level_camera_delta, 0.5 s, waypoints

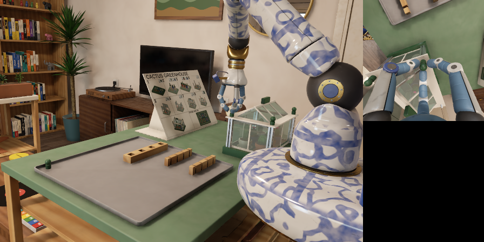R 199 233 1114, 0 100 1, -7 -1 100, 19, tips 0 -17 145, 15 8 144, -16 8 145. Base. Camera 410, 1 25 97, 100 -6 0

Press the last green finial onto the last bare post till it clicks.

R420497467506468507506t500497501i502501502m499501501 B500500500
